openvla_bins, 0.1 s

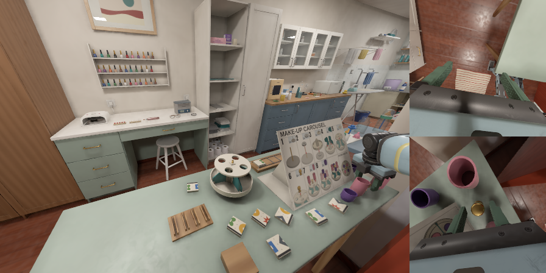R 696 200 588, 26 86 44, 5 44 -90, 52. L -477 296 87, -1 89 45, 93 -16 33, 110. Base. Camera 474, 0 -90 -44

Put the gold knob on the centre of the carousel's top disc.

128 128 128 128 128 128 27 128 128 128 128 128 128 255 128 128 128
